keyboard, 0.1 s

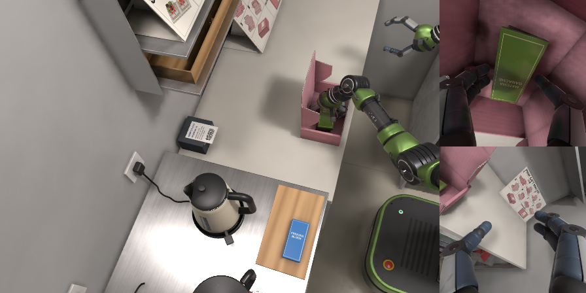R 425 1120 960, -83 30 48, 2 -83 56, 72, tips 0 -45 146, 12 44 147, -12 44 147. L 211 1352 804, 0 99 14, -100 0 5, 75, tips 0 46 146, 12 -46 147, -12 -46 147. Base. Camera 1386, -14 88 45, 99 16 0

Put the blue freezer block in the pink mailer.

R> x1 L> d1 r13
